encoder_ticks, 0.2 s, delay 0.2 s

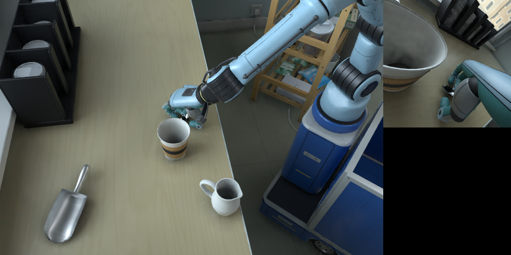R joints -65 4 28 90 -45 48 83, 614 540 -3, 1 -7 -100, 99 15 0, 25, tips 20 26 128, 20 85 129, 7 52 88, -12 48 79, -25 46 71. Camera 182 1082 873, 36 -49 -79, -80 -60 1
1309,2094,2370,3068,1532,2595,2993,25,20,26,128,20,85,129,7,52,88,-12,48,79,-25,46,71

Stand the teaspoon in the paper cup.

1310,2097,2371,3068,1532,2593,2993,18,20,31,128,20,81,129,7,52,88,-12,48,79,-25,46,71
